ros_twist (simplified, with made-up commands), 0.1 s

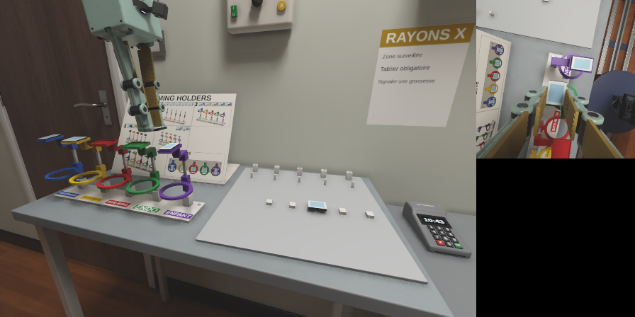R 536 -63 220, -1 -13 -99, -100 -9 2, 30. Camera 135 -400 284, 90 30 -31, 31 -95 -1

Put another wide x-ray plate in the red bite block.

twist: {linear: {x: -0.047, y: 0.222, z: -0.019}, angular: {x: -0.04, y: 0.03, z: 0.00}}
gripper: {position: 0.000}
